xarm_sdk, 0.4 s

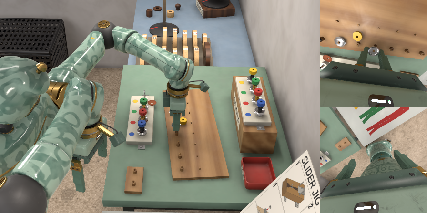R 349 32 230, 0 0 -100, 0 -100 0, 110. L 428 465 54, -1 -1 -100, 31 -95 0, 31. Base. Camera 746 -656 1014, -25 75 -61, 95 32 1
right.set_servo_cartesian([348.9, 31.7, 230.2, 179.9, 0.0, 0.0])
right.set_gripper_position(850)
left.set_servo_cartesian([428.3, 464.6, 54.3, 179.9, 0.8, 18.1])
left.set_gripper_position(236)
base.move(0.0, 0.0, 0.0)

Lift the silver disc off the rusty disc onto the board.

right.set_servo_cartesian([348.0, 31.9, 230.8, 180.0, 0.0, 0.0])
left.set_servo_cartesian([432.5, 461.8, 45.1, 179.8, 0.3, 18.1])
left.set_gripper_position(113)
base.move(0.2, 0.0, 0.0)
